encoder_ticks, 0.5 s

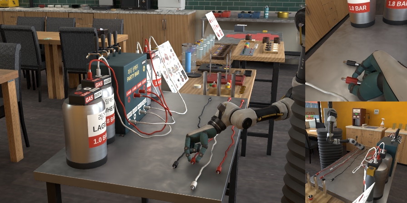R joints -14 12 107 5 -37 65, 438 -271 25, 46 49 -74, 72 -69 0, 4, tips 15 32 124, 16 58 125, 6 44 69, -10 41 61, -21 40 56. Torso joints 360. Base. Camera 1125 790 630, -42 -85 -30, -90 45 0
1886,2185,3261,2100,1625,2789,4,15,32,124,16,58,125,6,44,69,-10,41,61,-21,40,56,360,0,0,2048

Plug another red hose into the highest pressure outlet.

1883,2193,3285,2101,1604,2796,0,16,39,122,17,52,123,6,44,64,-10,42,57,-21,41,52,360,0,0,2048
